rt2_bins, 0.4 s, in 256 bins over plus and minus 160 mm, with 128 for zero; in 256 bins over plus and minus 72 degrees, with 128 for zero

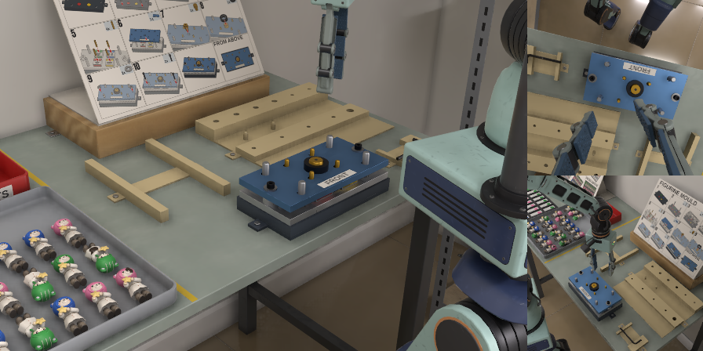R 363 111 1014, 1 0 -100, -69 73 -1, 60. Base. Camera -579 741 1436, 77 -42 -48, -47 -88 2

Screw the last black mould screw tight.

0 128 129 124 128 128 128 145 128 128 128
